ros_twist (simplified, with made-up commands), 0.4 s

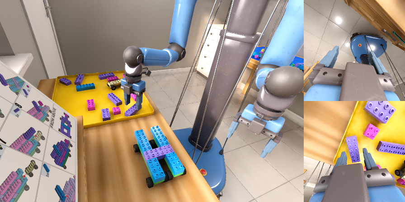R 401 -186 47, 0 0 -100, 25 -97 0, 52. L 296 261 94, 0 0 -100, 0 -100 0, 94. Base. Camera 773 262 472, -61 -55 -57, -70 71 7

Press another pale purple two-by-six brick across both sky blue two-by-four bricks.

right_twist: {linear: {x: -0.001, y: 0.003, z: -0.061}, angular: {x: 0.00, y: 0.00, z: 0.00}}
right_gripper: {position: 0.052}
left_twist: {linear: {x: 0.000, y: 0.000, z: 0.000}, angular: {x: 0.00, y: 0.00, z: 0.00}}
left_gripper: {position: 0.094}
cmd_vel: {linear: {x: 0.000, y: 0.000}, angular: {z: 0.000}}
